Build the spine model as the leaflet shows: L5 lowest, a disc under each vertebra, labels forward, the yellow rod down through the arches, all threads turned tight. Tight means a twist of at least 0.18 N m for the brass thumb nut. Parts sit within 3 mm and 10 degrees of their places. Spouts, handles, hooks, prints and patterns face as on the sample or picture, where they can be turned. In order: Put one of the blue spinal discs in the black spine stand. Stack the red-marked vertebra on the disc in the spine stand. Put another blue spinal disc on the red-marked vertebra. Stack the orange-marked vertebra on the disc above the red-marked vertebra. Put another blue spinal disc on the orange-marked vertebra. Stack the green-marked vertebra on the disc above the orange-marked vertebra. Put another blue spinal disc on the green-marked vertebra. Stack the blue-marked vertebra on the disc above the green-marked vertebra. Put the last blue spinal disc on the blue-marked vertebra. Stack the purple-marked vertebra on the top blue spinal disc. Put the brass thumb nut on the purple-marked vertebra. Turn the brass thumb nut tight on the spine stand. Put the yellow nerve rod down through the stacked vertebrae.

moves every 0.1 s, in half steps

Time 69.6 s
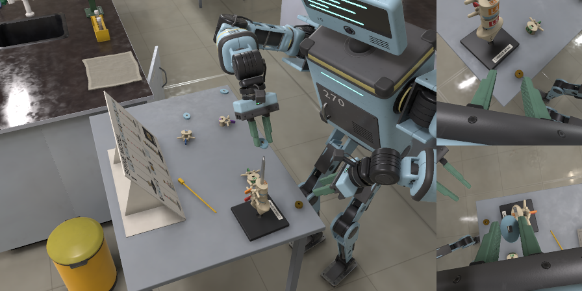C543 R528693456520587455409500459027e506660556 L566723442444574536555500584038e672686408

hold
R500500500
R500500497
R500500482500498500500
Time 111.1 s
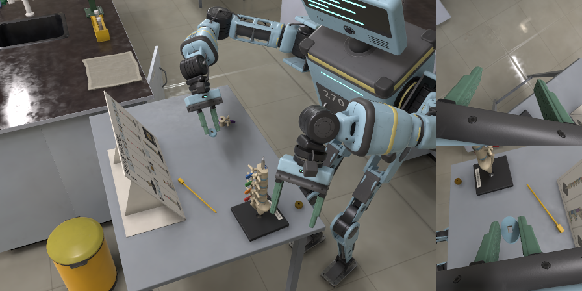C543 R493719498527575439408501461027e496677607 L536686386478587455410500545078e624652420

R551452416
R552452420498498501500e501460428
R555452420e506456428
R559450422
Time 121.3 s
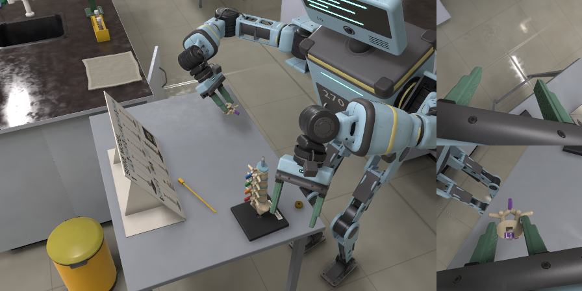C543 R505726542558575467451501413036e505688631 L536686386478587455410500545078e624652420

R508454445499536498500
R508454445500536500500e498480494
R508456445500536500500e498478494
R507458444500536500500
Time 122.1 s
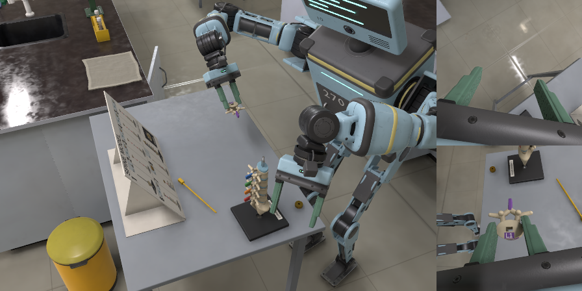C543 R509707518532575442412500452036e502679625 L536686386478587455410500545078e624652420

R508462442499536498500
R507464441500538500500e492458464
R507464441500538500500
R507464441500536500500
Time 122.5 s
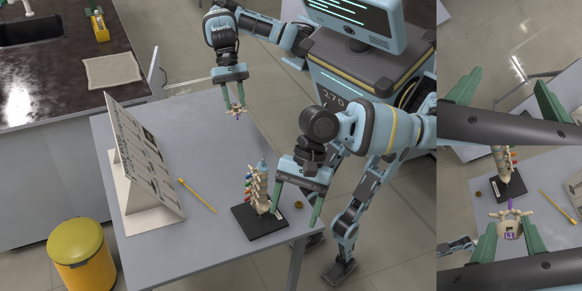C543 R510699505515575435402500478036e500671617 L536686386478587455410500545078e624652420

R507468441500536500500
R507470441500538500500
R508472440500536500500
R507472438500536500500
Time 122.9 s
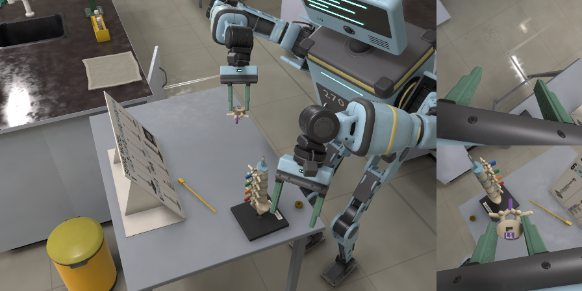C543 R512692491497575434400500505036e500661604 L536686386478587455410500545078e624652420

R507476438500536500500e515444429
R508478440500538500500
R510480438498538501500
R510484438498536501500
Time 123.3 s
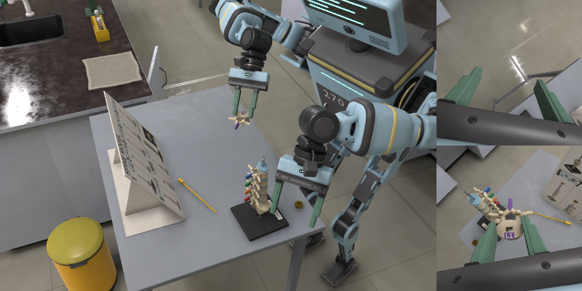C543 R514687478478575437406500533036e504649587 L536686386478587455410500545078e624652420

R510488438500536500500
R508492437500536500500
R510498435500536500500
R510502438500536500500e548476413
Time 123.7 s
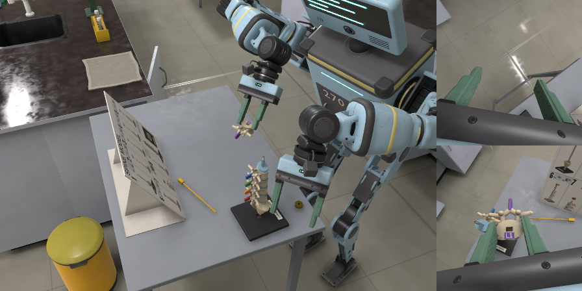C543 R516686464462575446418500557036e512643567 L536686386478587455410500545078e624652420

R511506440498536501500
R512510441498536501500
R512518444500534500500
R509522450500532500500
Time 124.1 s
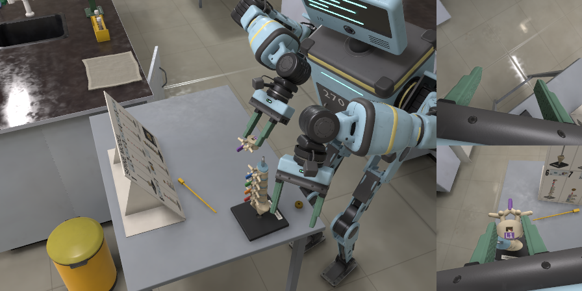C543 R519688451448575458437499577036e523641548 L536686386478587455410500545078e624652420

R507518465500524500500
R505508485
hold
hold
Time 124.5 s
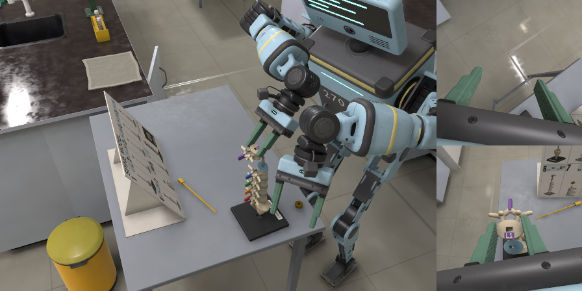C543 R520691446444575464445499584036e528643540 L536686386478587455410500545078e624652420

hold
R522502504
R540504510
R531504508
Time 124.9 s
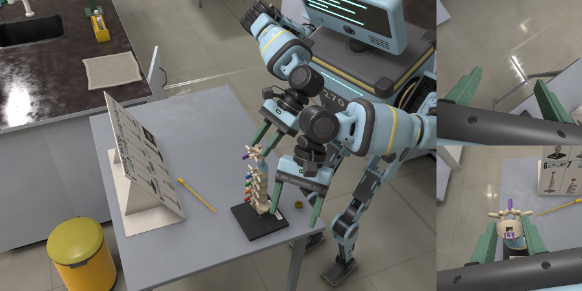C543 R524691447444575464445499584036e529642540 L536686386478587455410500545078e624652420

R511508504
R500510500
R499512498
R500512500
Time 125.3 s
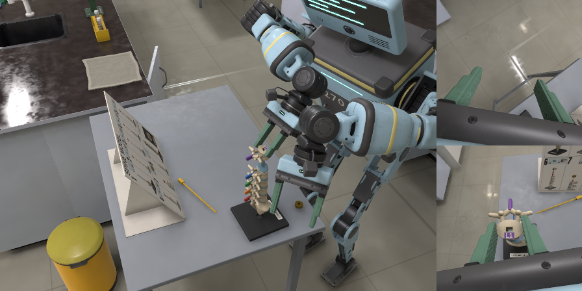C543 R525693448444575464445499584036e529642540 L536686386478587455410500545078e624652420

R500514500
R500516500
R500518500
R500518500
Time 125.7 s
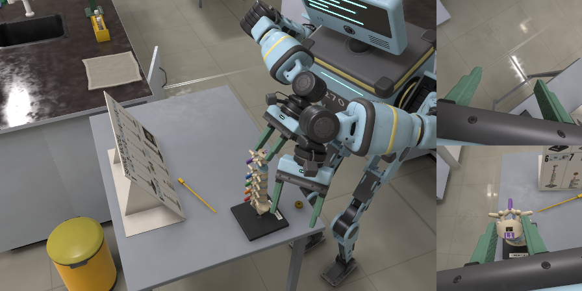C543 R525697448444575464445500584036e528644539 L536686386478587455410500545078e624652420

R500520500
R500520500
R500520500e500502500
R500518500
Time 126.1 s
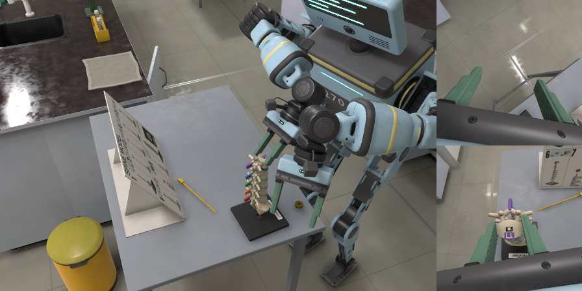C543 R526701448444575464445500584036e528645539 L536686386478587455410500545078e624652420

R500514500
R500508500
hold
hold
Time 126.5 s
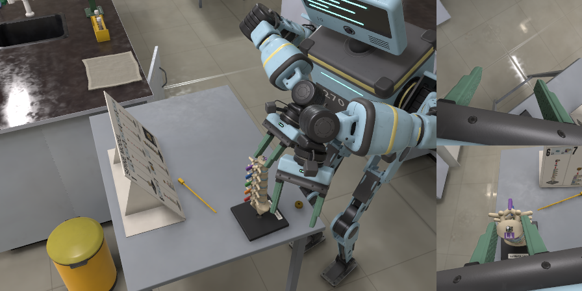C543 R526703448444575464445499584036e528645538 L536686386478587455410500545078e624652420

R500504500500500500511 L499500498500500500461
hold
L500500500
hold
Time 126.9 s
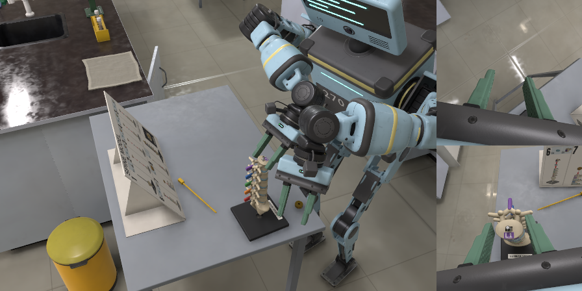C543 R525703448444575464445499584047e528645538 L536686386478587455410500545039e624652420

R500498500
L500500500
R507490505
R519476513
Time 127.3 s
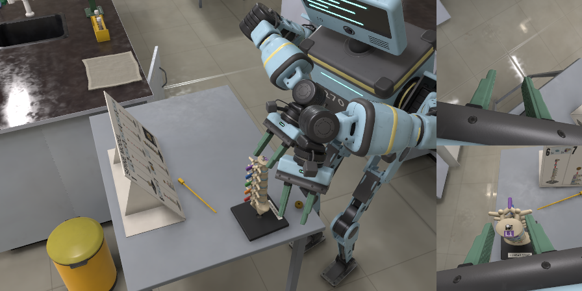C543 R527702448444575464445499584047e528645538 L536686386478587455410500545039e624652420

R527458522500502497500
R531446529502504496500
R513452536505512493500 L502506509
R474468544508522488500 L507520526
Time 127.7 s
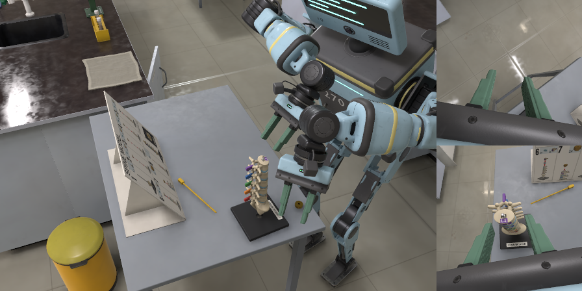C543 R530692455445578469451500587047e530639542 L536687388478586455410500545039e624652420

R442486543508528482500 L511532540
R429500541507532481500 L516542552
R428510536507532481475 L524552564
R433518532507530481500e477516510 L531558571
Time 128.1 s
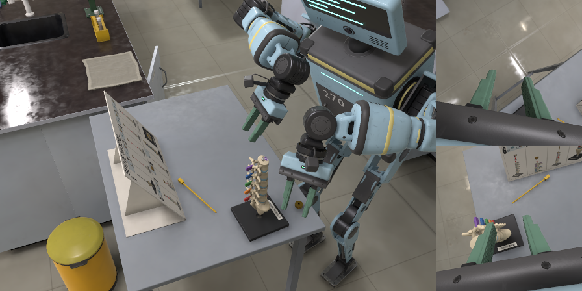C543 R515692464452587486472500596033e524642547 L541697400477586455410500545039e629654417

R431526531507532481500 L536562578
R433532527504532480500 L537564579
R436540524501532480500 L537568576504500499500e510508494
R439544521501530480500 L537566576507498496500
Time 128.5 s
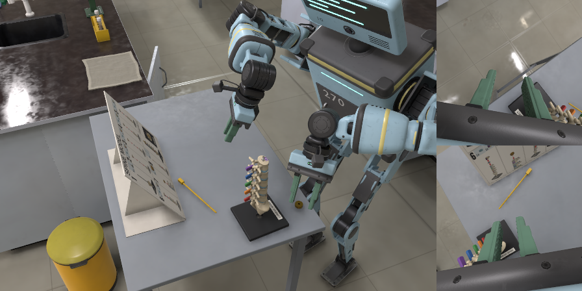C543 R501700470464593499497500600022e518647548 L549711417478587456410500544039e633655415

R444550517501530480500 L536566578513496494500
R449556515498530480500 L534570579521494490500
R452560512497530481500 L532574579526490488500
R454562511497532481500 L529574581529490488500e475524498
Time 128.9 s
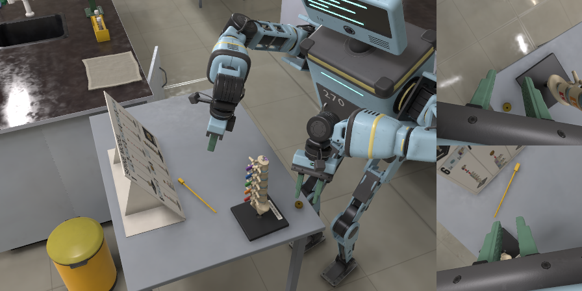C543 R490712473479598505520500598022e512657548 L556727435487594469408500539039e630660414

R460564509496532480500 L521574582528492489500e469526501
R463566506494530481500 L516576582528492489500e463536500
R464570505493530483500 L509578577528490489500e460544500
R469570504490532482500 L503574567526492490500e464540502
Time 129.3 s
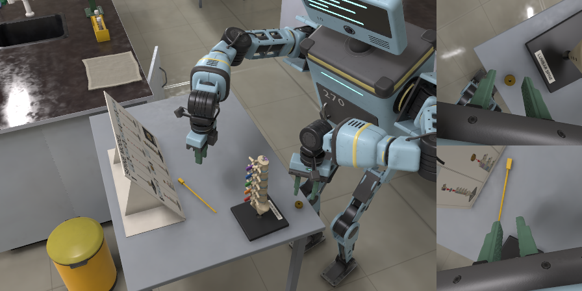C543 R482727474495600503543499590022e509668546 L559744452496599488405500532039e623667414

R471572504490530482500 L499566554523494493500e469540501
R474574501490530482500 L499556538517494495500
R476570497488530484500 L497536521511496498500
R480574499487530485500 L499518508506498498500
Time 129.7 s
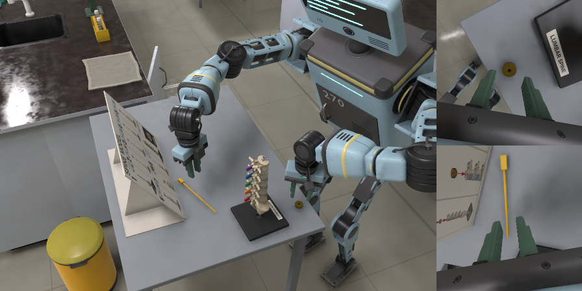C543 R476743474508599494562499578022e506680547 L559755459500600500404500529039e617675414

R483570499487530488500
R486564499488526489500
R492544499491518492500
R497520500
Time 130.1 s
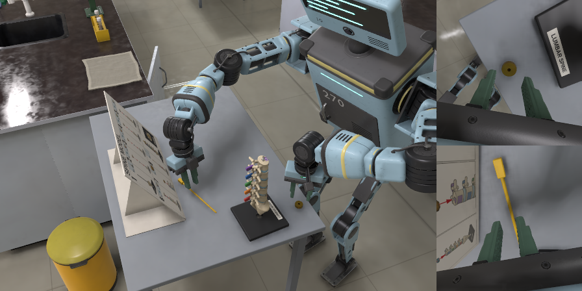C543 R474755474514598485575500566022e503689549 L559755460500600500404500529039e617676414

hold
L500500500
hold
L500512500
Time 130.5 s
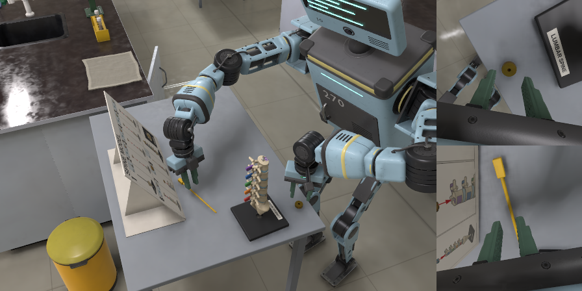C543 R474755474514598485575500567022e503689550 L559755459500600500404500529039e617675414

L499532498
L499542498
L499538498
L500528500
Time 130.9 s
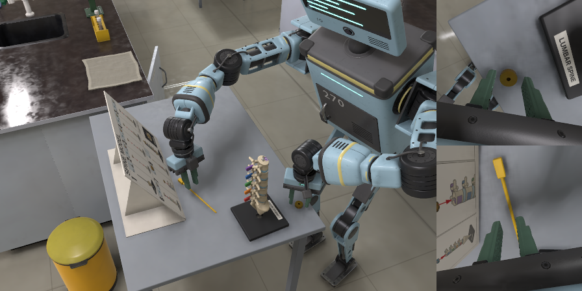C543 R474755474514598485575500567022e503689550 L559763459500600500404500529039e616680414

L500520500
L500512500
hold
hold
hold
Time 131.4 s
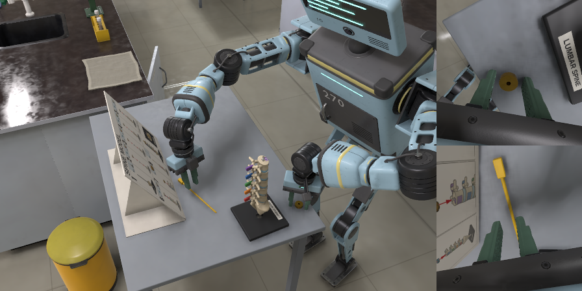C543 R474755474514598485575500567022e503689550 L559765459500600500404500529039e615682414

L500500500500500500461
hold
hold
hold
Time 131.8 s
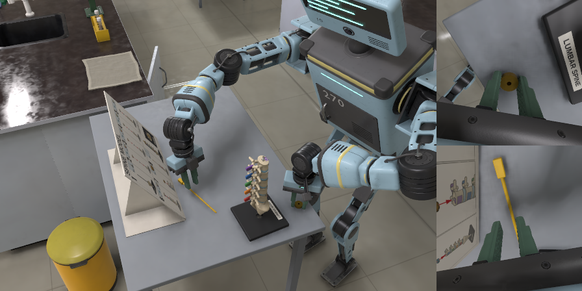C543 R474755474514598485575500567022e503689550 L559765459500600500404500529024e615682414

hold
hold
L500490500
L500474500
L502458499
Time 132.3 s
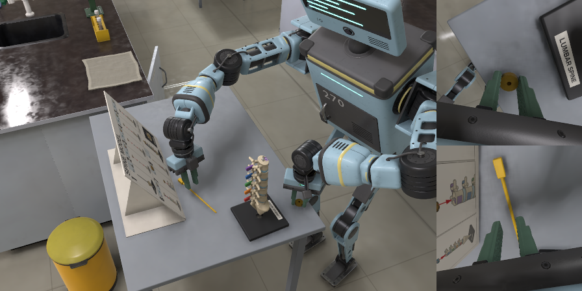C543 R474755474514598485575500567022e503689550 L559761459500600500404500529024e616680414

L505444496
L509432489500496500500e526456496
L515420481500490500500
L518410481500480500500
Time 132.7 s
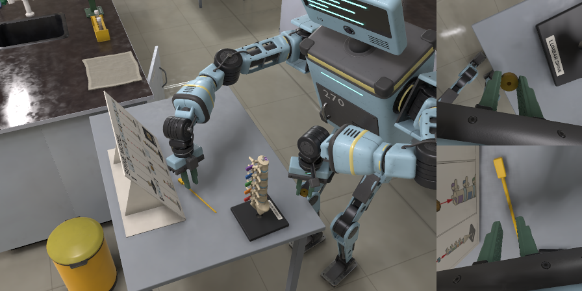C543 R474755474514598485575500567022e503689550 L561745456499600500403499523024e621672413

L514402488500472500500
L505400496500468500500
R500500500 L494400502502468499500
L483402507502466499500e494446524
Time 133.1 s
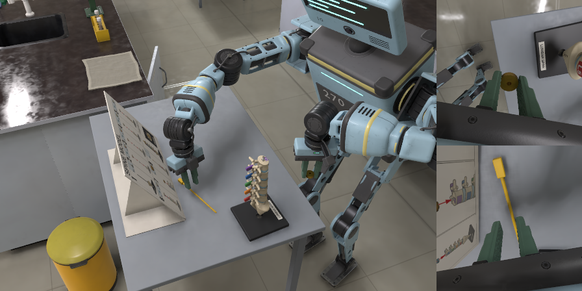C543 R474755474514598485575500567022e503689549 L561723456499600500400499499024e627662414

L471404512499466498500
L458410513499468498500
L445416511500468500500
L433426508500466500500
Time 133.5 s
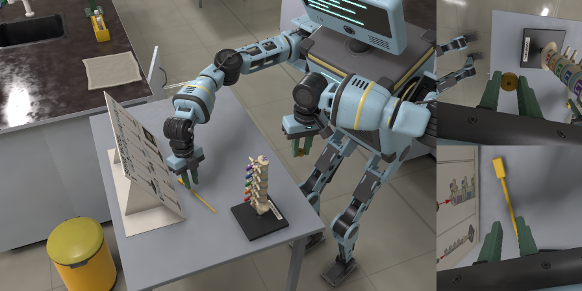C543 R474755474514598485575500567022e503689549 L551703458500600500404500473024e621651422

L422438505500466500500
L416454499501470502500
L417470490501476502500
L426486485500484500500
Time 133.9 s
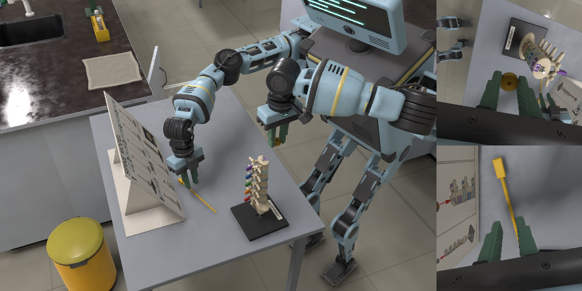C543 R474755474514598485575500567022e503689549 L533694458500600501411501454024e608648432

L437498483
L458502486
L482502492
hold
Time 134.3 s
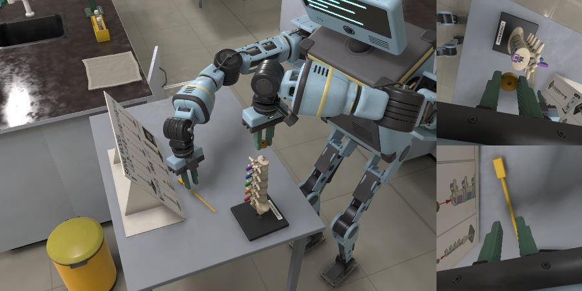C543 R474755474514598485575500567022e503689549 L526694455500600500412500453024e601650437

hold
L500500500
L498502491
L499504477
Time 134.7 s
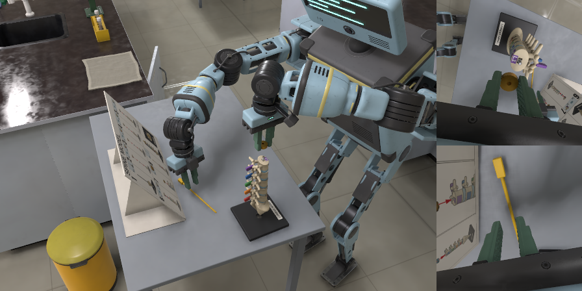C543 R474755474514598485575500567022e503689549 L526695454500600500412500453024e601650437

L501506467
L502506469
L502508477
L499510490
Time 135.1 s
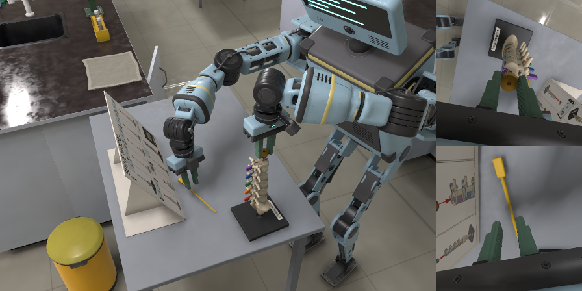C543 R474755474514598485575500567022e503689549 L526696448500600500412500453024e602652435

L499512498
L500514500
L500514500
L500514500
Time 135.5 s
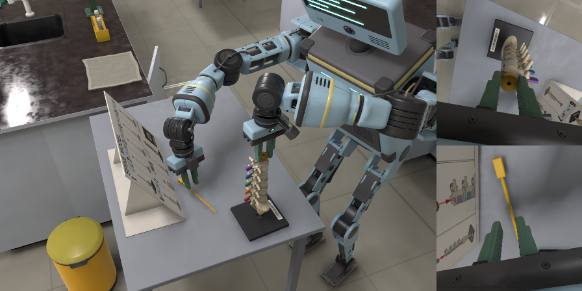C543 R474755474514598485575500567022e503689549 L526699448500600500412500453024e602653434

L500510500500524500500
L500506500500566500500
L500506500500594500500e499510496
L500506500498604501500
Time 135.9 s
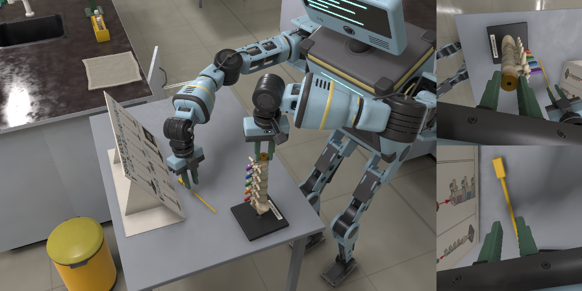C543 R474755474514598485575500567022e503689549 L526700448500600500400500502024e601654433

L500506500498606501500
L500506500498606501500
L500506500498606501500
L502506499498606501500
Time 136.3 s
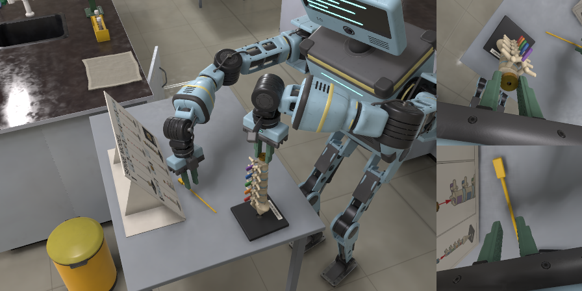C543 R474755474514598485575500567022e503689550 L526700448500600500432500573024e600658432

L502506499498608501500
L502506499498606501500
L502506499500606503500
L502506499500606503500e502508493
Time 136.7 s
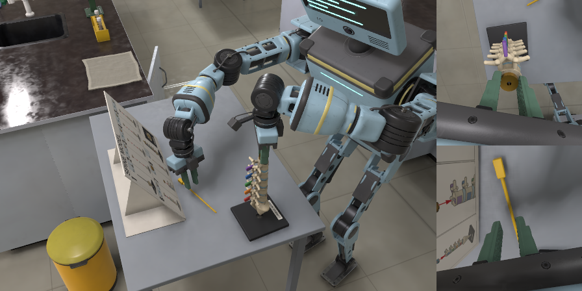C543 R474755474514598485575500567022e503689550 L526700449500600500504500600024e599661431

L502506499500604503500
L503506497500606503500
L503506497498606501500
L503506497498606501500
